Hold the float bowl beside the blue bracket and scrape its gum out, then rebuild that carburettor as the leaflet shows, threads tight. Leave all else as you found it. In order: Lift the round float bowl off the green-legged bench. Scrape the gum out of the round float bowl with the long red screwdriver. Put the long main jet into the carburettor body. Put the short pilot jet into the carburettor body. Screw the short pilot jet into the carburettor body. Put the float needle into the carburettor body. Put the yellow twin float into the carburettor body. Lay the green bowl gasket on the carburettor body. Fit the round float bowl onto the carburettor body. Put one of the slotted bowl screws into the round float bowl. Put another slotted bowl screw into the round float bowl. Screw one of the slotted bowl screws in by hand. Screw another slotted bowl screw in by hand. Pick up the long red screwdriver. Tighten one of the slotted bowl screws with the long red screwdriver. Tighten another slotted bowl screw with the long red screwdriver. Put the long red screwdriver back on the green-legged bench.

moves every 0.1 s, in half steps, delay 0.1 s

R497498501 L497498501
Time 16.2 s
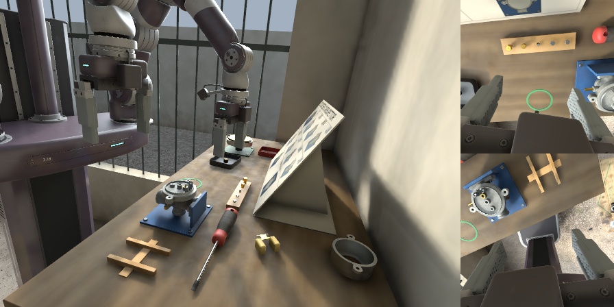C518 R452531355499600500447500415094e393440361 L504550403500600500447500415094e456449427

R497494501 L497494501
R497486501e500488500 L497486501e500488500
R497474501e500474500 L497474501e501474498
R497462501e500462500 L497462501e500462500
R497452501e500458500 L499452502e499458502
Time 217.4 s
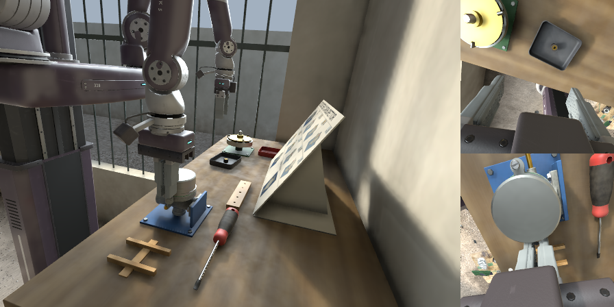C518 R473560357500600500598500479008e470434357 L496538471500600500486500401090e468418463

R500502500498462499500
R500502500
R498502499500498500500
R498502499
hold
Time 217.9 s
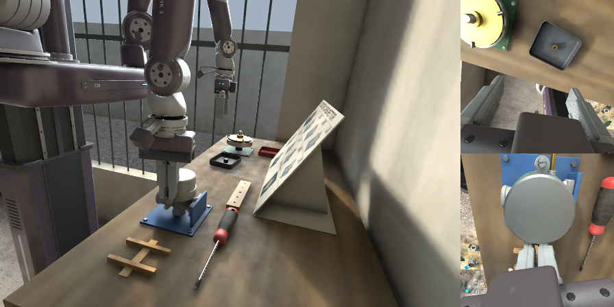C518 R474561357500600500600500497008e470435357 L496538471500600500486500401090e468418463

hold
R498500499501500498510
R498500499501500498505
hold
hold
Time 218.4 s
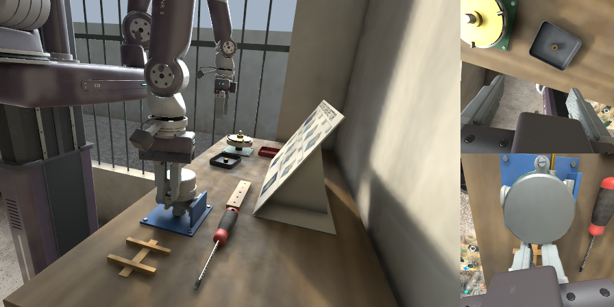C518 R474561357500600500600500497013e470435357 L496539471500600500486500401090e468418463

hold
R497494501
hold
R498496499
hold
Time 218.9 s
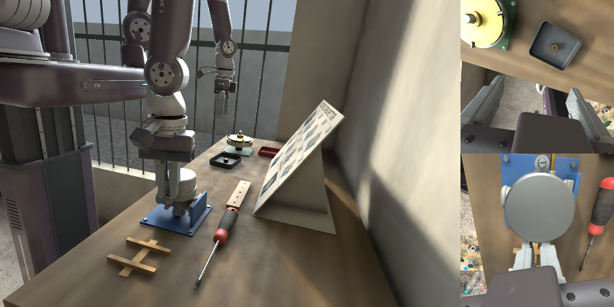C518 R474561357500600500600500497013e470434357 L496538471500600500486500401090e468418463

hold
hold
R497498501500500500487
hold
hold
R498500499
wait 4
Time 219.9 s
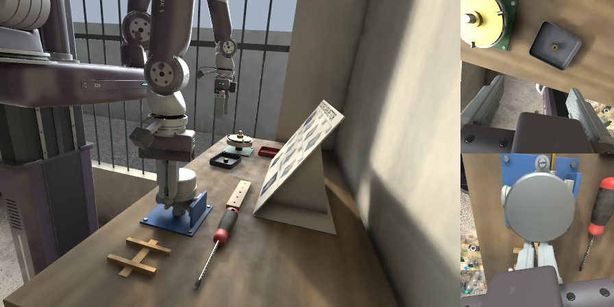C518 R474561357500600500600500497008e470434357 L496539471500600500486500401090e468418463

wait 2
R498500499
R498502499500504500500
R496502499500528500500
R496502499500552500500
R494502501500562500500
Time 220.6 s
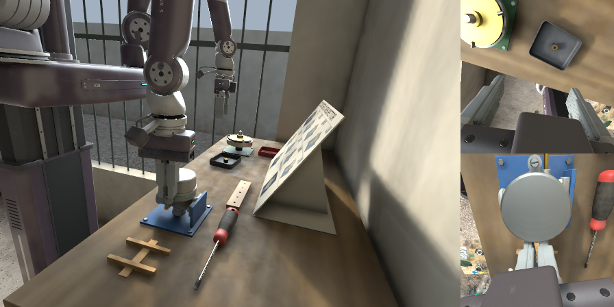C518 R473561357500600500597500477008e470434357 L496538471500600500486500401090e468418463

R494502501500560500500
R496502499500540500500
hold
hold
hold
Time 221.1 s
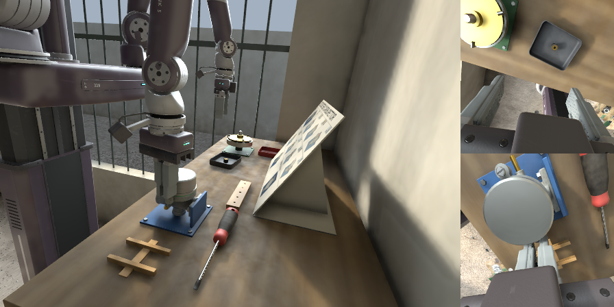C518 R473561357500600500587500450008e470434357 L496539471500600500486500401090e468418463

R498496499
R498492499
hold
hold
hold
R498492499501500498510
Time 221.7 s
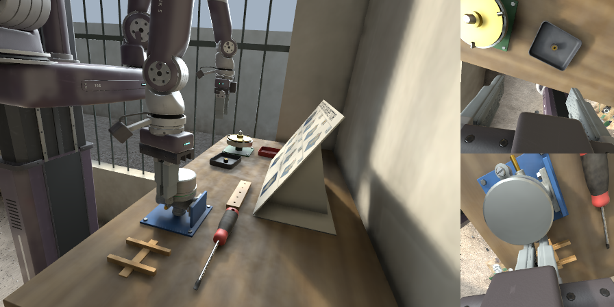C518 R473561357500600500587500450008e470434358 L496538471500600500486500401090e468417463

R498492499500500500508
R497492498500500500500
R497498501
R497498501
R498496499
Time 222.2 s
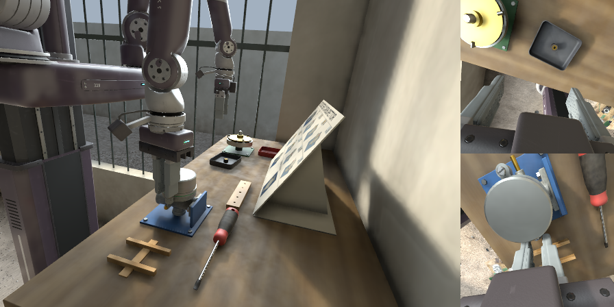C518 R473560357500600500587500450016e469433358 L496538471500600500486500401090e468418463

R498492499
R498488499
R496490495500512500500
R497496486500530500500
R499500477500554500500
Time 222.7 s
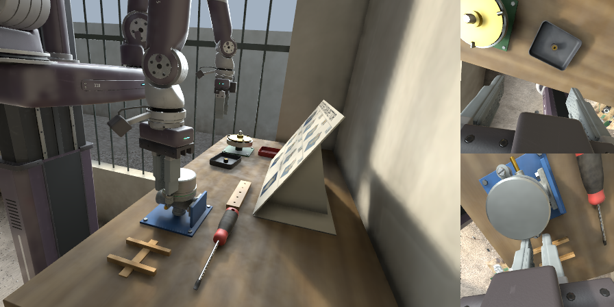C518 R473558356500600500583500444016e468432356 L496538471500600500486500401090e468418463

R499500473500580500500
R500500478500596500500
R502502490500600500500
R505504496501598498500
R504506498501590498500
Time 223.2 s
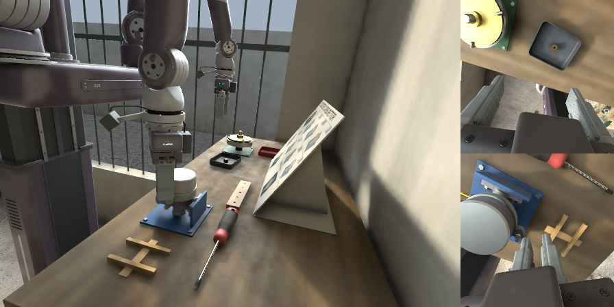C518 R474558351500600500517500401016e467433353 L496538470500600500486500401090e468418463

R503506499503570499500
R500508500503542499500
R500506500501518498500
Re522502496
Re527498497
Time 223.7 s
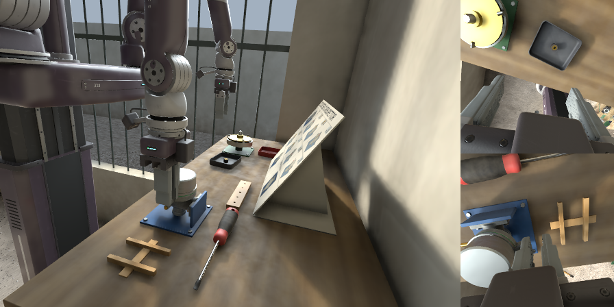C518 R475561351500600500472500404016e465435353 L496538471500600500486500401090e468418463

R497500501e528498495
Re528498495
hold
hold
R501498506
R501498513
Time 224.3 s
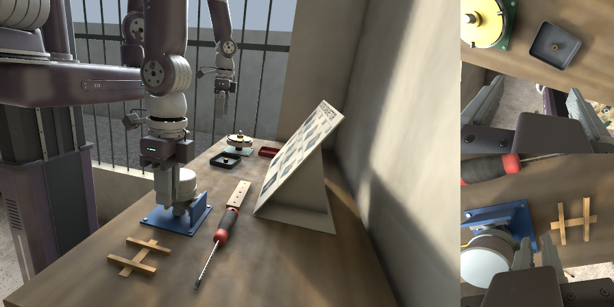C518 R475561352500600500472500404016e465435354 L496538471500600500486500401090e468418463

R489500512
R476500510
R468500512
R469498510
R478498504
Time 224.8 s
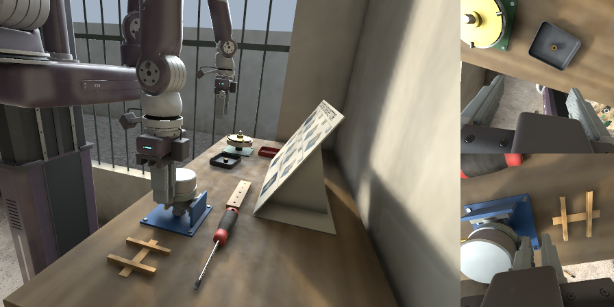C518 R471561354501600500472500404015e460435356 L496538470500600500485500401090e468418463

R492498494
R519496486
R539498486
R528500491
R508500496
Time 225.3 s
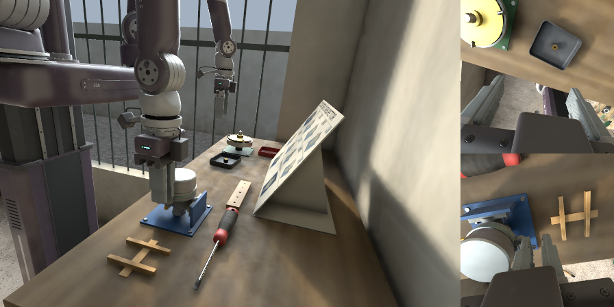C518 R474561352500600500472501404016e462435354 L496538471500600500486500401090e468418463

R498498499
Re518498498
Re518498498
hold
hold
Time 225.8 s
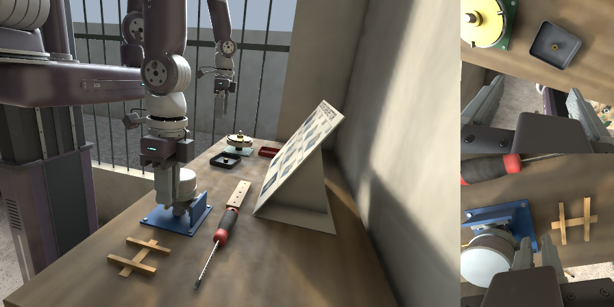C518 R475561352500600500472500404016e464435354 L495538471500600500486500401090e468418463

R499500504
R498500510
R488498511
R476498510
R468498512e477500508 Le502500501
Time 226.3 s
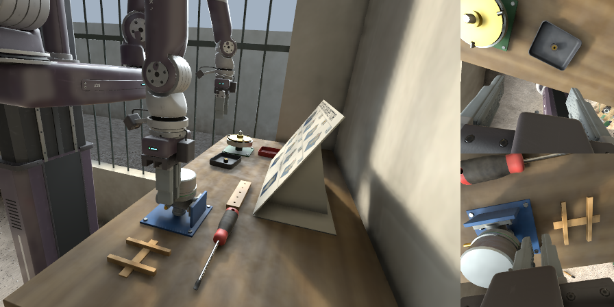C518 R474561353501600500472500404015e464435355 L496538470500600500485500401090e468418463

R469498510
R479498502
R492496494
R519496486e514500487 Le500500500
R539498486
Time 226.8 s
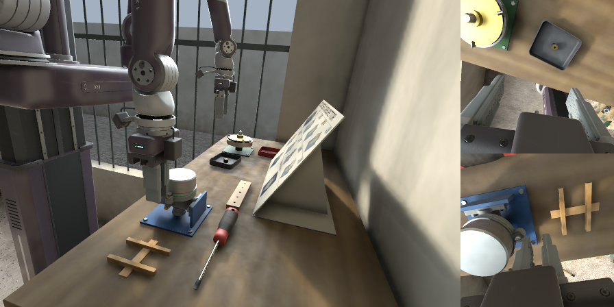C518 R470561353501600500472500404016e461435354 L495538471500600500486500401090e468418463

R528502491
Re521500495
R498498499500500500500
Re514496497
hold
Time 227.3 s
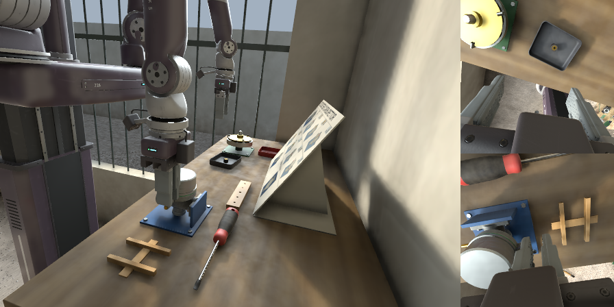C518 R475561352500600500472500404016e463435354 L496538471500600500485500401090e468417463

hold
R501500506
R499500512
R488498511
R474498509
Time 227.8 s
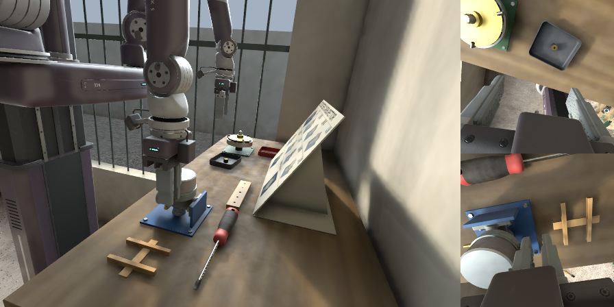C518 R475561353500600500472500404015e464435355 L496538470500600500485500401090e468417463

R468498512e474500509 Le502500501
R469496510
R478496504
R492498494
R519498486
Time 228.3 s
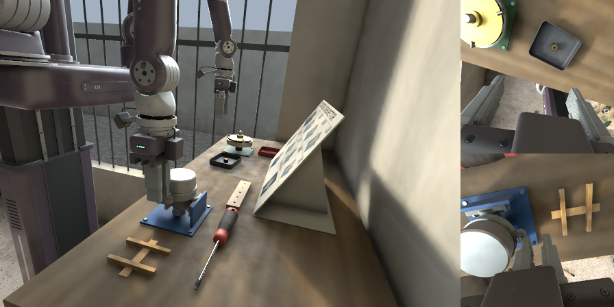C518 R469561354500600500472500404016e460435355 L495538471500600500486500401090e468417463

R537498485e522502489 Le500500500
R530500489
hold
hold
hold
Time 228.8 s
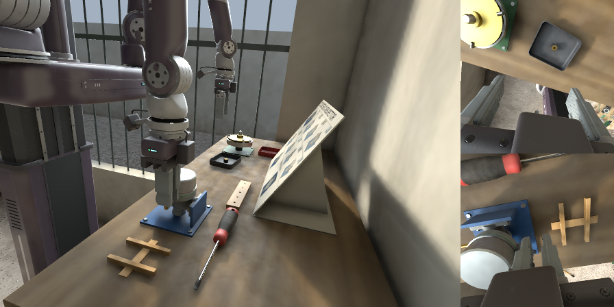C518 R475561351500600500472500404016e463436354 L496539470500600500485500401090e468417463

hold
hold
R501500506
R500500510
R490498510
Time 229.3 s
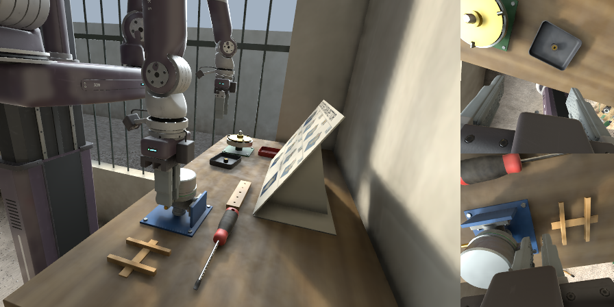C518 R475561352500600500472500404016e463436354 L496538470500600500486500401090e468417463

R476498510
R468498512e480498508 Le502500501
R468496512
R476496503
R492496494
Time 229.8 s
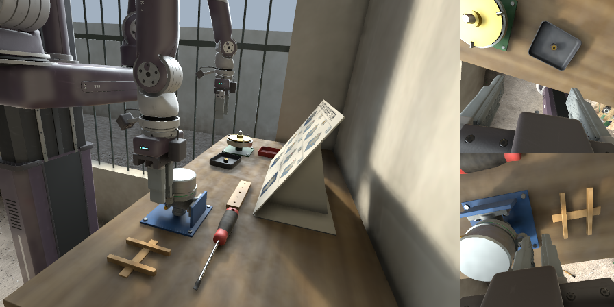C518 R469561354501600500472500404016e460435356 L495538470500600500486500401090e468417463

R521498488e490504493 Le504500501
R537500485
R528498491
R509498497
hold
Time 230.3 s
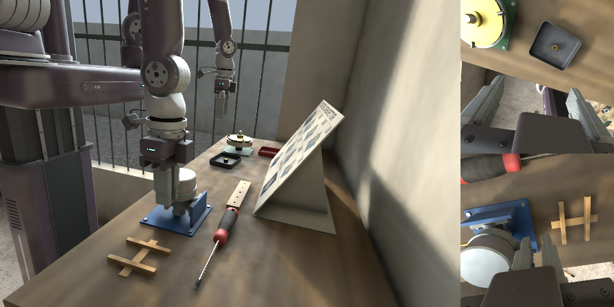C518 R475561352500600500472500404016e460436354 L496538470500600500486500401090e469417463

hold
hold
hold
R498482499
R499464502
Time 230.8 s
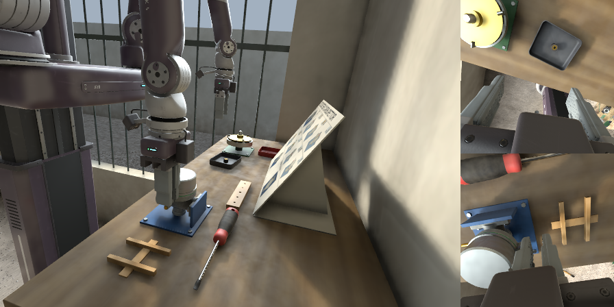C518 R475561352500600500472500404016e459435354 L496539471500600500486500401090e469417463

R503452514
R507450529
R515466559
R524486585
R529496598
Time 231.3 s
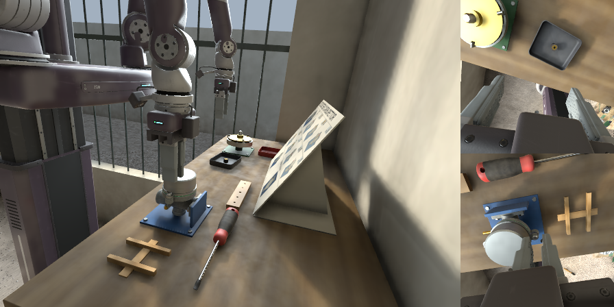C518 R477550361500600500472500404016e455428364 L495538470500600500486500401090e469417463

R528500600
R524506592
R520516580
R511534551
R502546521
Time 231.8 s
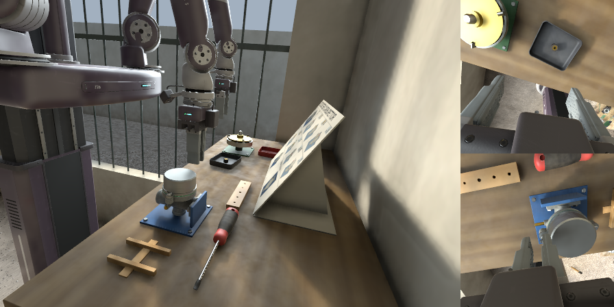C518 R485552385500600499472499404016e459433379 L496539471500600500485500401090e469417463

R499540504
R498526499
R497512498
hold
hold
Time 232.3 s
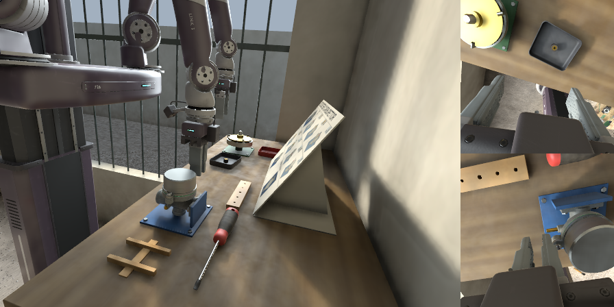C518 R485560386500600500472500404016e462438380 L496539471500600500485500401090e469417463

hold
R476500503
R458500505
R465500498
R484498491
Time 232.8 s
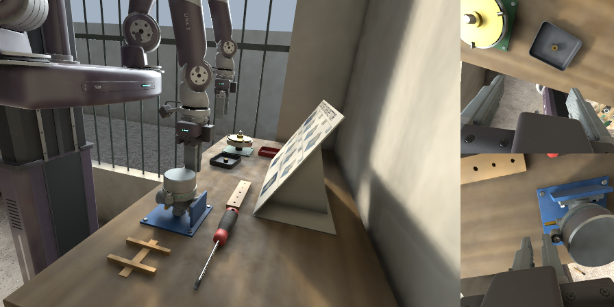C518 R480561387500600500472500404016e460437381 L496539471500600500485500401090e469417463

R505498489
R520500489
R529500486
R528498488
R518498495
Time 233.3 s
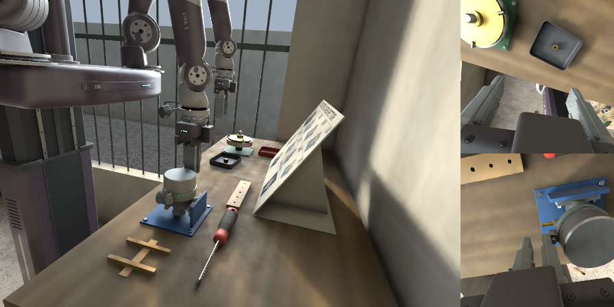C518 R483561385500600500472500404015e462438379 L496539471500600500486500401090e469417463

R508498503
R501498506
hold
hold
hold
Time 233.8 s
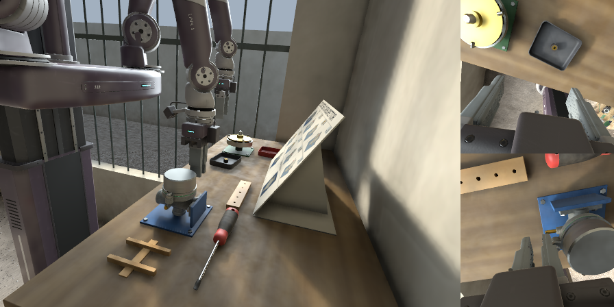C518 R485561386500600500472500404016e462439379 L496539471500600500486500401090e469417463

R475500505
R454500510
R463498501
R486498493
R505500489
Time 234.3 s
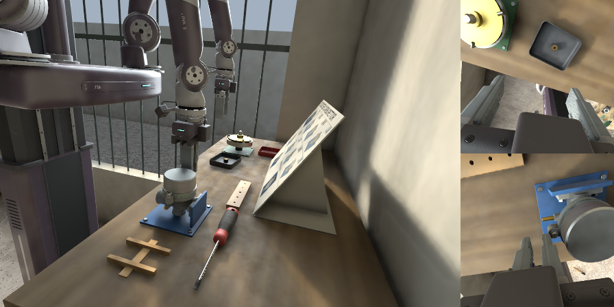C518 R479560387500600500472500404016e460437381 L495538471500600500486500401090e469417463

R520500489
R526500487
R528500488
R518500495
R508498503
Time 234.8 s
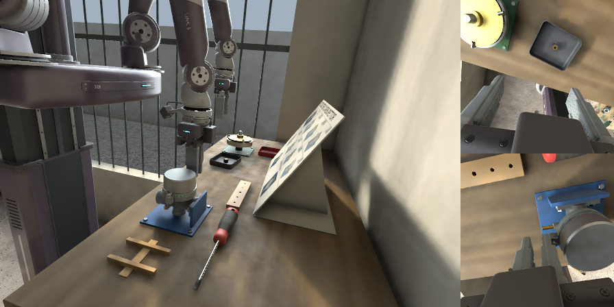C518 R485561385500600500472500404016e462439379 L496539471500600500485500401090e469417463

R501498506
hold
hold
hold
R475498505
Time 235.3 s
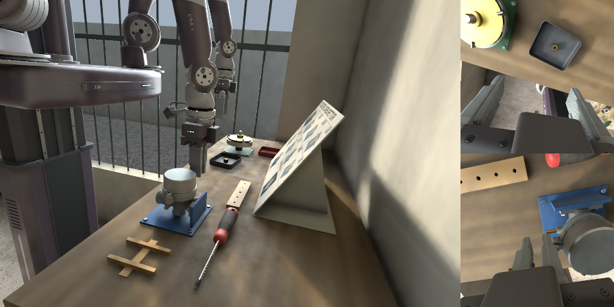C518 R485561386500600500472500404016e462439379 L496539471500600500486500401090e469417463

R455498508
R463500501
R486498493
R505500489
R521500488
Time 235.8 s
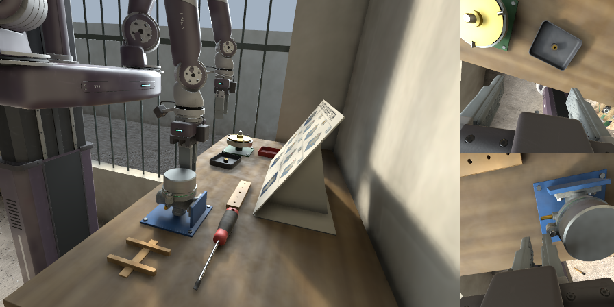C518 R479561386500600500472500404015e460437380 L495538471500600500486500401090e469417463

R529500486
R528498488
R518498495
R508498503
R501498506
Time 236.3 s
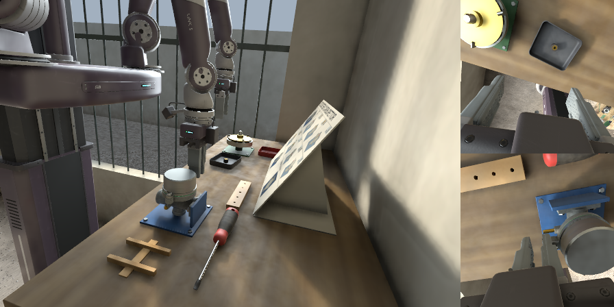C518 R485561385500600500472500404016e462439379 L496538470500600500485500401090e469417463

hold
hold
hold
R478500504
R461500507
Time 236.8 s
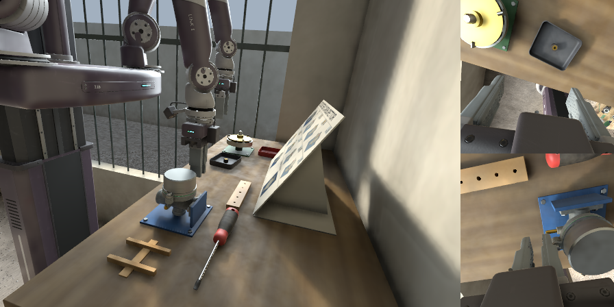C518 R485561386500600500472500404016e461438380 L496539471500600500486500401090e469417463

R468498500
R486498493
R502500490
R514500490
R520500489
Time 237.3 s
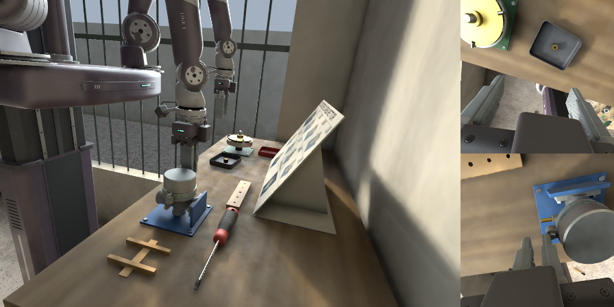C518 R481561386500600500472500404015e461438380 L495539471500600500486500401090e469417463

R520500489
R512500496
R507500505
hold
hold
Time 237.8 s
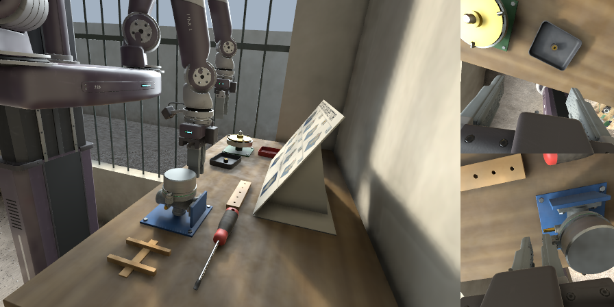C518 R484561386500600500472500404016e462439380 L496538470500600500485500401090e469417463

hold
hold
R483498503
R469498506
R474498499
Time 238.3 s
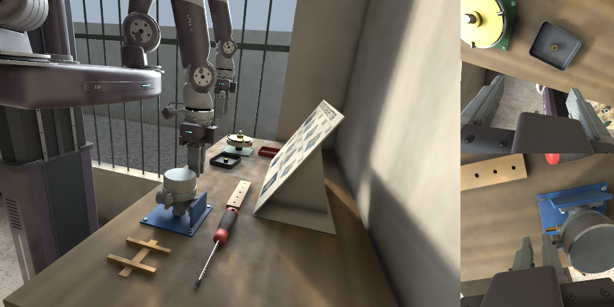C518 R482561386500600500472500404016e460438381 L496539471500600500486500401090e469417463

R489498492
R502498490
R511500491
R517500490
R517500490
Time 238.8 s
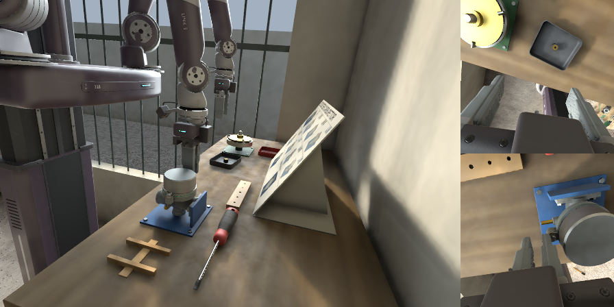C518 R482561386500600500472500404015e461438379 L495539471500600500486500401090e469417463

R512498496
R507498505
hold
R499500502
R500500500
